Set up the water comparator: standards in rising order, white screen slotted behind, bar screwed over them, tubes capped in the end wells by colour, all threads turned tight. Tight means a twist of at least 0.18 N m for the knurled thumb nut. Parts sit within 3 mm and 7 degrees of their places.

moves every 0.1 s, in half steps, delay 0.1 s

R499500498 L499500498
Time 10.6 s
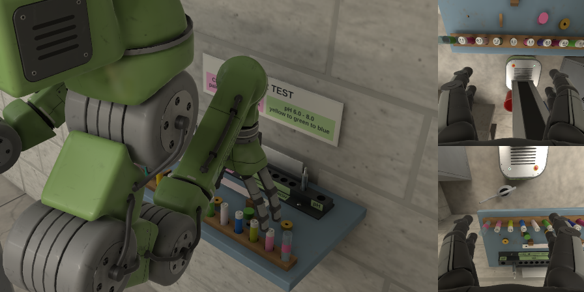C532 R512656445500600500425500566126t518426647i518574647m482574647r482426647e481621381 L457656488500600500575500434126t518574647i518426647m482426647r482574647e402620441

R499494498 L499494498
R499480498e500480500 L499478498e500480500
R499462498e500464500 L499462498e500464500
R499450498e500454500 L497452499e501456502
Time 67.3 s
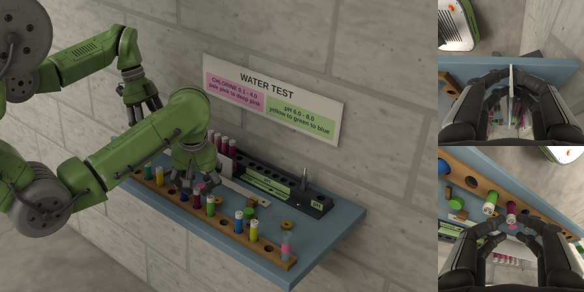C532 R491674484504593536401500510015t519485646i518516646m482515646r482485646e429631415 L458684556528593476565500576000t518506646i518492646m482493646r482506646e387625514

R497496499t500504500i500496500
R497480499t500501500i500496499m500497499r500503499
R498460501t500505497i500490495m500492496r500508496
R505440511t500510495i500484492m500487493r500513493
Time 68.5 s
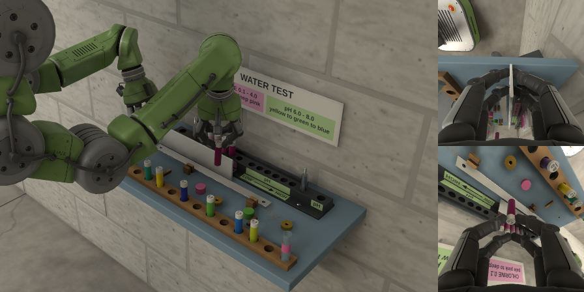C532 R505656511499594535400499499010t519487646i518513646m482506644r482494644e455621440 L458685556528593476565500576000t518506646i518492646m482493646r482506646e387625514

R548502582502492499500
R539520561
R526538539501498497500
R512546517
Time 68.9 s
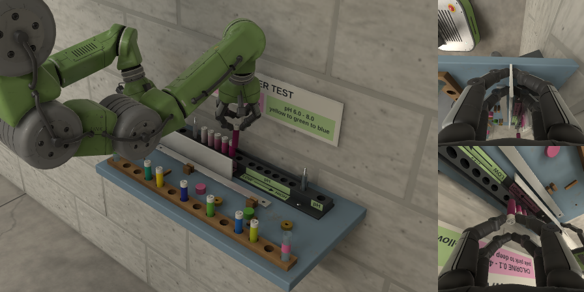C532 R514658526497594535400499493010t519487646i518513646m482506644r482494644e464616450 L458685556528593476565500576000t518506646i518492646m482493646r482506646e387625514

R502540504
R498524496
R498510496502500499500
hold
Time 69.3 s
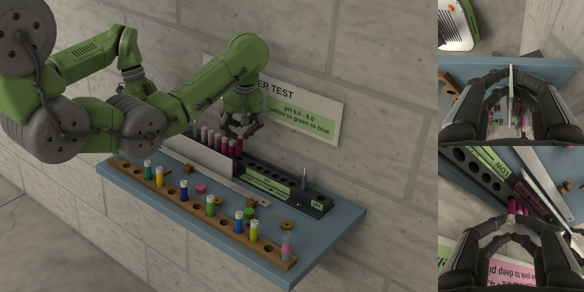C532 R515665528498594535400500493010t519487646i518513646m482506644r482494644e463618450 L458684556528593476565500576000t518506646i518492646m482493646r482506646e387625514

hold
R497500499500500496500
R497504499499500492500
R497510497499500494500
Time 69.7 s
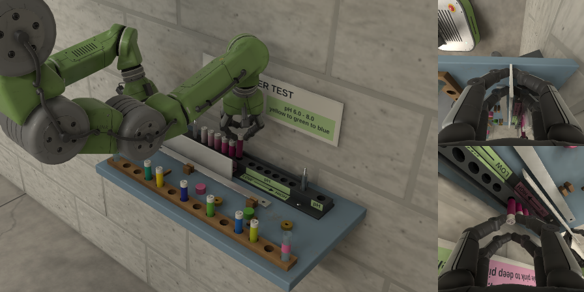C532 R515666528499593536400502493010t519487646i518513646m482506644r482494644e462619450 L458685556528593476565500576000t518506646i518492646m482493646r482506646e387625514

R497516497
R497520499
R499522498
R497520499
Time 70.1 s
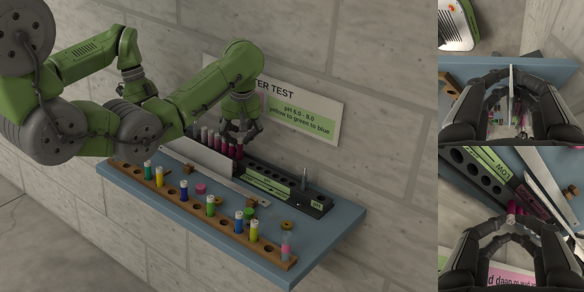C532 R515670528501594535400503493010t519487646i518513646m482506644r482494644e462620449 L458684556528593476565500576000t518506646i518492646m482493646r482506646e387625514

R497514499t500511495i500486495
R497506499
hold
hold
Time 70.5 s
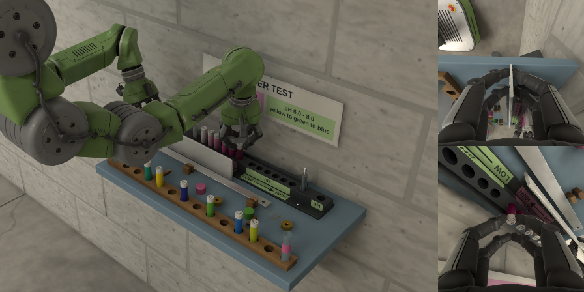C532 R515672528501594535400503493010t519487646i518514646m482506644r482494644e462621449 L458684556528593476565500576000t518506646i518492646m482493646r482506646e387625514

R499498498t500508497i500488496m500493497r500507497
Rt500503499i500496499m500498499r500502499
Rt500499500i500501500m500501500r500499500
R497494499t500499500m500501500r500499500
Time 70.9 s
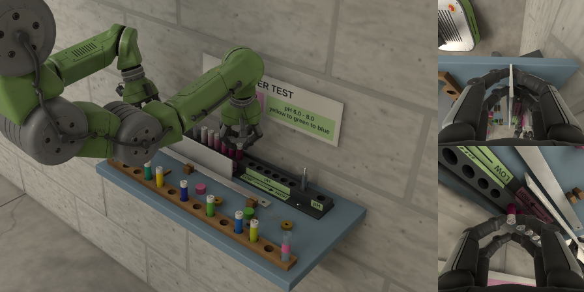C532 R515672527501594535400503493011t519487646i518514646m482506644r482494644e462621449 L458684556528593476565500576000t518506646i518492646m482493646r482506646e387625514

R497482497t500498500i500502500m500502500r500498500
R494468496t500498500i500502500m500502500r500498500
R478466485500502500500t500496500i500504500m500504500r500496500
R460474474t500497500i500503500m500507501r500493501
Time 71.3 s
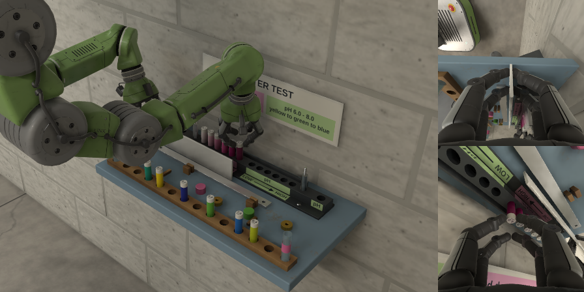C532 R515668527501593536400504493017t519484646i518517647m482509644r482491644e460621448 L458685556528593476565500576000t518506646i518492646m482493646r482506646e387625514

R435484460501504502500i500501500m500508501r500492501
R419490454501506502500t500499500m500507502r500493502
R410498452499508503500r500495501
R406502453499510503500i500501500m500503501r500497501
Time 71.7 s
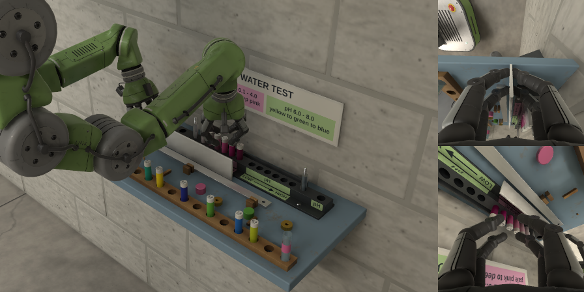C532 R501665519502593536400503497021t519481646i518519647m482517646r482483646e449626438 L458684556528593476565500576000t518506646i518492646m482493646r482506646e387625514

R405504456499512503500
R405504456500512504500
R408504457500510504500r500499500
R411506460502510504500
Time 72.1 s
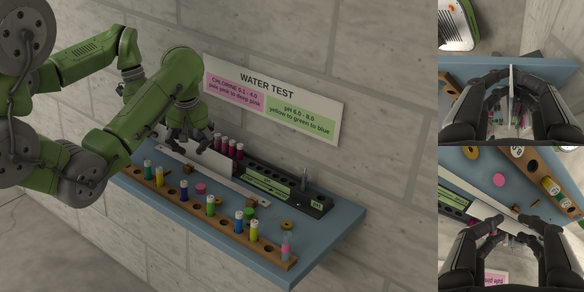C532 R482666510503593536400502505022t519481646i518520647m482519646r482481646e436630425 L458684556528593476565500576000t518506646i518492646m482493646r482506646e387625514

R429512467501508502500
R451522477499506503500
R476532489499502503500
R492536497
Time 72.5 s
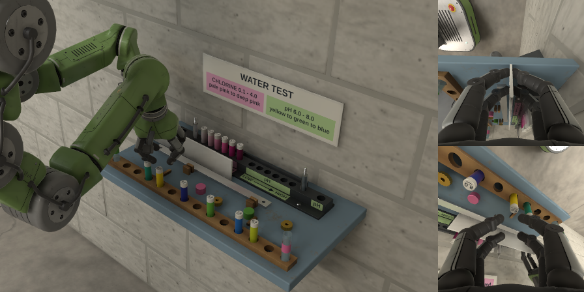C532 R469669504504593535401501511022t519481646i518520647m482519646r482481646e430632416 L458684556528593476565500576000t518506646i518492646m482493646r482506646e387625515

R499524498
hold
hold
hold
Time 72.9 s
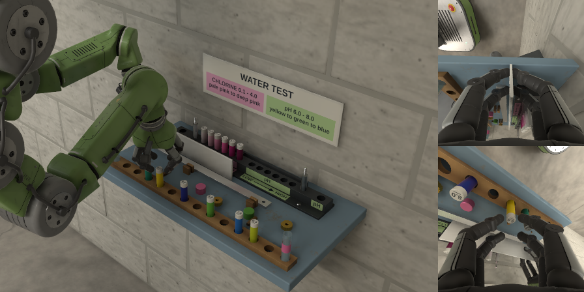C532 R469673504504593535401500511022t519481646i518520647m482519646r482481646e430633416 L458685556528593476565500576000t518506646i518492646m482493646r482506646e387625514

R498502496t500504500i500495500m500495500r500504500
R499504498
Rt500504500i500495500m500495500r500504500
Rt500504500i500495500m500495500r500505500
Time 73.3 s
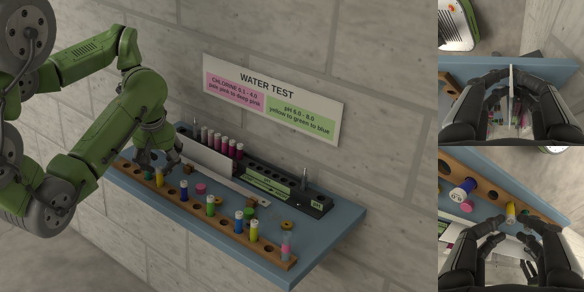C532 R469674504504593535401500511015t519485646i518516647m482515647r482484646e430633416 L458684556528593476565500576000t518506646i518492646m482493646r482506646e387625514

Rt500504500i500495500
R499496498t499500500i500498500m500499500r500501500
R498478496t500504498i500492497m500494498r500505498
R502458499t500509496i500486494m500489495r500511495e506484508 Le501502502
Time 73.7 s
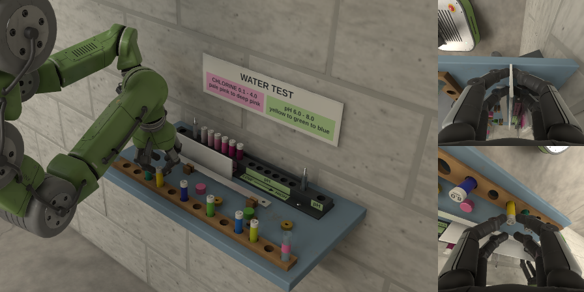C532 R469673504504593535401500511013t518485647i518515647m482512647r482487646e430633416 L458684556528593476565500576000t518506646i518492646m482493646r482506646e387625514

R517444504t500512495i500483492m500486493r500514493
R536442508r500510495
R568454516500502500500t500512495i500483493m500490496r500509496
R593470523m500491496
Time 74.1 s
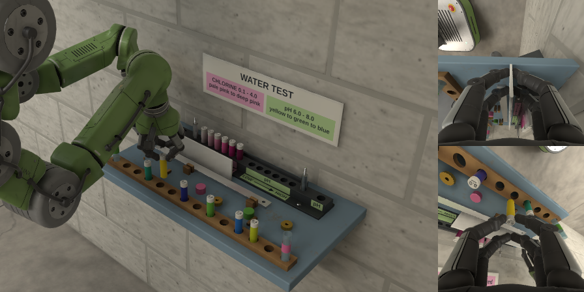C532 R474662505504593536401500511010t518487646i518513646m482505643r482493643e434629422 L458684556528593476565500576000t518506646i518492646m482493646r482506646e387625514

R606478529500502500500
R610478527
R609478525499504498500
R607480526501504497500
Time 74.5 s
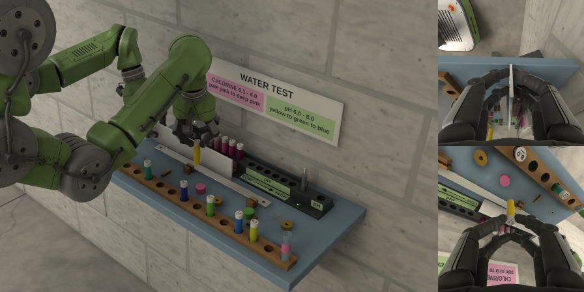C532 R496658511503594535401499512010t519487646i518513646m482505644r482493643e448624436 L458685556528593476565500576000t518506646i518492646m482493646r482506646e387625514

R605486531
R600494535
R580514533
R557536526
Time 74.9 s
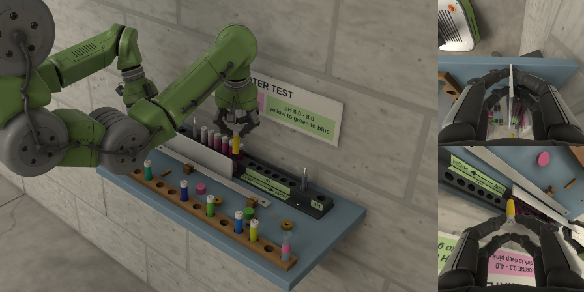C532 R518656518504593535401500513010t519487646i518513646m482505644r482493643e462618446 L458684556528593476565500576000t518506646i518492646m482493646r482506646e387625514

R528546514
R506542504501502497500
R496528500
hold
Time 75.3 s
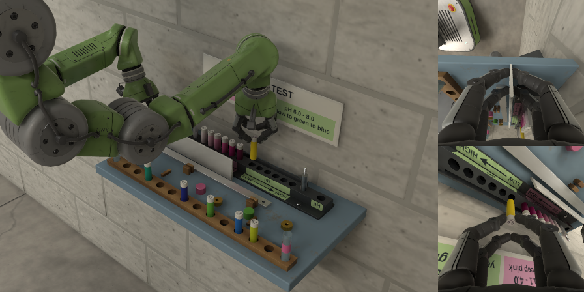C532 R524665521505593535401500514010t519487646i518513646m482505644r482493643e464619447 L458685556528593476565500576000t518506646i518492646m482493646r482506646e387625514

hold
R497500499
hold
hold
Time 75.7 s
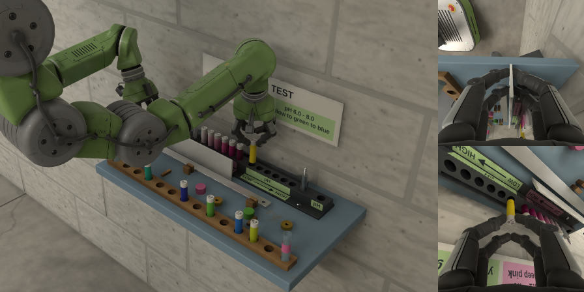C532 R524666521505593535401500514010t519487646i518513646m482505644r482493643e464619447 L458685556528593476565500576000t518506646i518492646m482493646r482506646e387625514

R497504497
R497510497
R497518497
R497524499
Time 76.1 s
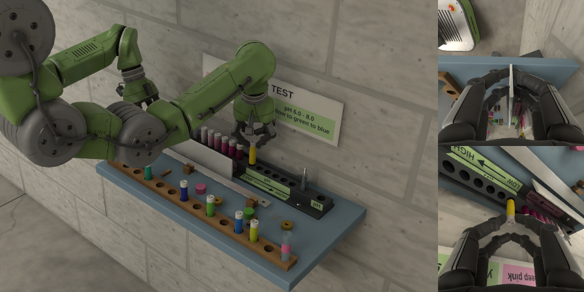C532 R523667521505593535401500514010t519487646i518513646m482505644r482493643e464620447 L458684556528593476565500576000t518506646i518492646m482493646r482506646e387625514

R497526499
R499522498
R499510498
hold
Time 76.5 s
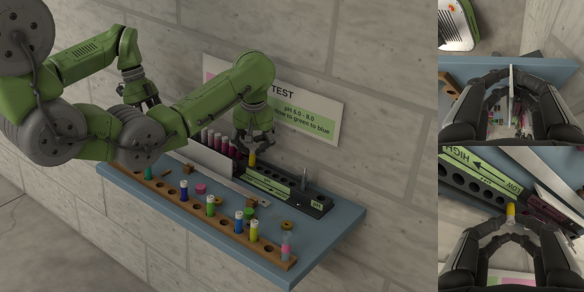C532 R523673521505593535401500514010t519487646i518513646m482505644r482493643e463621446 L458685556528593476565500576000t518506646i518492646m482493646r482506646e387625514

hold
hold
Rt500506498i500491497m500495498r500505498
Rt500501500i500499500m500499500r500501500
Rt500499500i500501500m500501500r500499500
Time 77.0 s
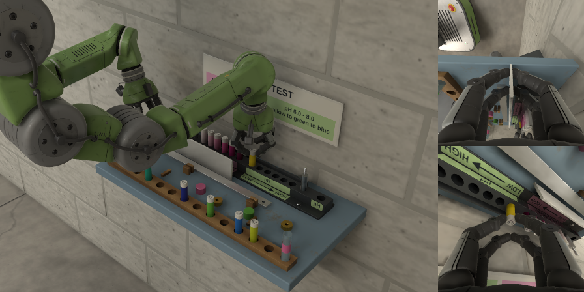C532 R523672521505593535401500514011t519486647i518514647m482505644r482493644e463621446 L458684556528593476565500576000t518506646i518492646m482493646r482506646e387625514

R497494499t500498500i500501500m500502500r500498500
R499482498i500502500m500502500r500498500
R498470494t500497500i500502500m500503500r500497500
R498470475t500496500i500504500m500508501r500494501
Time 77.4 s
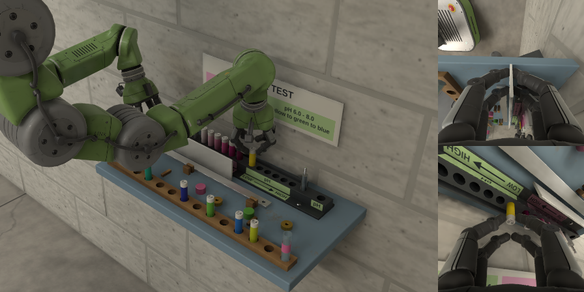C532 R523669521505593536401500514016t519484647i518516647m482508644r482490644e463621446 L458685556528593476565500576000t518506646i518492646m482493646r482506646e387625514

R495478454t500497500m500509502r500492502
R495488428m500509502r500493502
R495494408501498502500
R495500398r500497501
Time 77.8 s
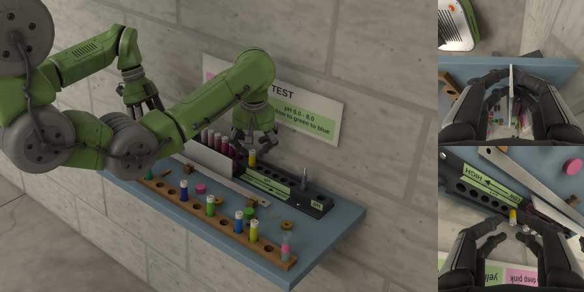C532 R523666507505593536401500514022t519481647i518519647m482517646r482483646e459623438 L458684556528593476565500576000t518506646i518492646m482493646r482506646e387625514

R494500396498498501500
R494500394498498501500
R496500395m500501500
R496500395498498501500
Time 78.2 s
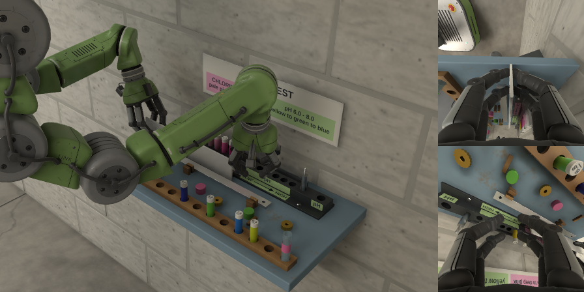C532 R522666485505593536401500513022t519481647i518519647m482519646r482481646e453626428 L458684556528593476565500576000t518506646i518492646m482493646r482506646e387625514

R494500396
R495500398498498501500
R496502404
R496510425500498500500
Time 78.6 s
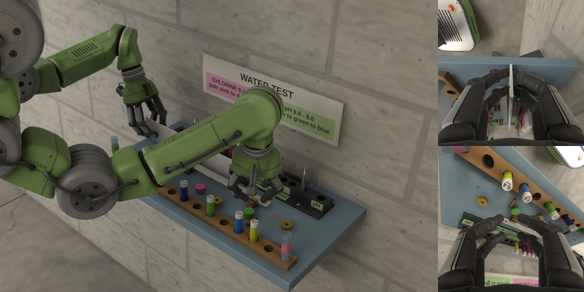C532 R522666467504593536401500512022t519481647i518519647m482519646r482481646e448627422 L458684556528593476565500576000t518506646i518492646m482493646r482506646e387625514

R495520448
R497530473
R499534492
R499524498
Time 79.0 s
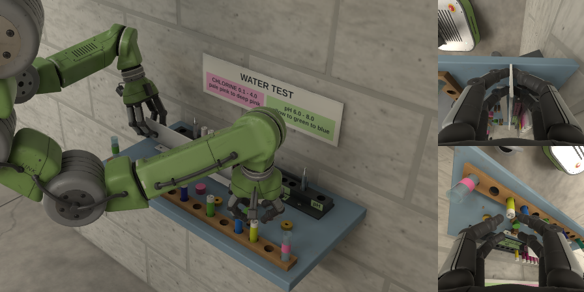C532 R521672458504593536401500511022t519481647i518519647m482519646r482481646e445629419 L458684556528593476565500576000t518506646i518492646m482493646r482506646e387625514

hold
R497498499
hold
hold
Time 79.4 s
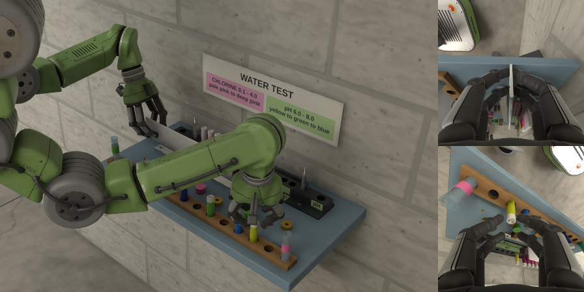C532 R521673458504593536401500511022t519481647i518519647m482519646r482481646e445629419 L458684556528593476565500576000t518506646i518492646m482493646r482506646e387625514

hold
R498500501t500505500i500494499m500496500r500505500
R496500502
R496500502t500505500i500494500m500496500r500505500
Rt500505500i500495500m500496500r500505500
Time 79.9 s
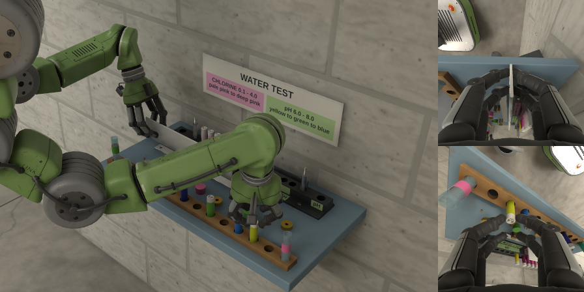C532 R521674458504593536401500511014t519485647i518515647m482516646r482486647e445629419 L458684556528593476565500576000t518506646i518492646m482493646r482506646e387625514

Rt500500499i500501500m500496500
R497496499t500502499i500498499m500498500r500501500
R497480499t500506498i500491497m500495498r500505498e503488501 Le501500502
R499464503t500510496i500484494m500490495r500511495
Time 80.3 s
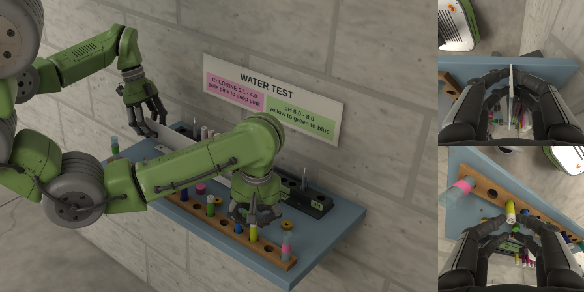C532 R521673458504593536401500511013t519486647i518515647m482513646r482488647e445629419 L458684556528593476565500576000t518506646i518492646m482493646r482506646e387625514

R500466511500498500500t500513495i500481492m500486494r500515493
R501476528500496500500m500490495
R505486557500492500500
R508490584500488500500i500482492
